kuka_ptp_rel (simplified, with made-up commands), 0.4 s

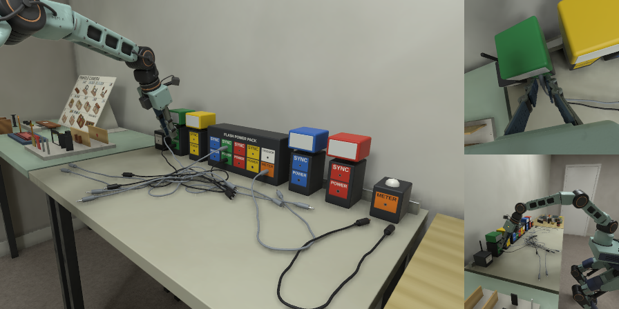R joints -36 54 -24 56 23 45 16, 748 315 95, 46 16 -87, 1 -98 -17, 22. Torso joints 223. Base. Camera 115 -565 312, 71 65 -27, 68 -74 2

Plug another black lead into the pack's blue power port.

PTP_REL {A1 -0.22, A2 -2.81, A3 0.63, A4 3.26, A5 -0.20, A6 -0.58, A7 -1.89}
